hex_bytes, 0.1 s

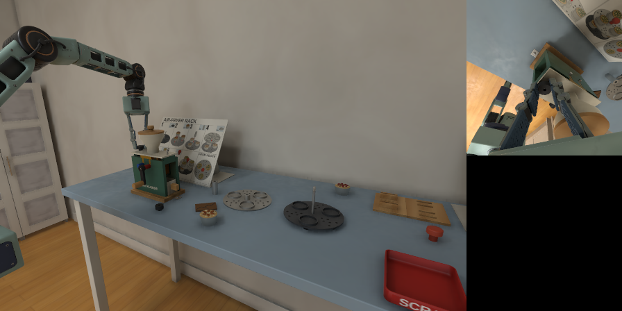R -373 182 939, 7 97 -25, 94 2 33, 25. Base. Camera 373, -1 25 97, 100 2 0

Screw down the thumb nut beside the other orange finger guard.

80080080080A7FC826DA8800800800
